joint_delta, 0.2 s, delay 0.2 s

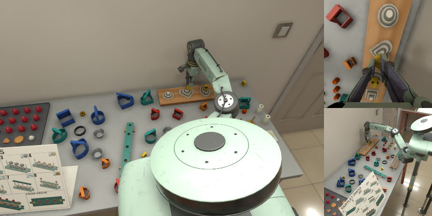R joints 51 113 -98 62 114 -94 90, 822 -204 110, 0 0 -100, 98 17 0, 12. Torso joints 618. Base. Camera -55 132 969, 64 -13 -76, -18 -98 1

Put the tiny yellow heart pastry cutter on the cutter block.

R480490488487496506600497 B500500500
